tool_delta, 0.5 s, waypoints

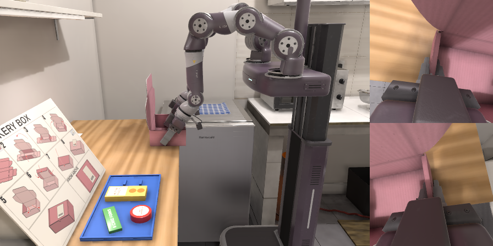R -93 454 1341, -59 81 0, 0 0 100, 14. L -92 454 1115, -58 81 0, -1 0 100, 13. Base. Camera 1378, 0 32 95, 100 1 0

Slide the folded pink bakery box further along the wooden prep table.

R500502503499503500495 L503501503500503502495 B500500500
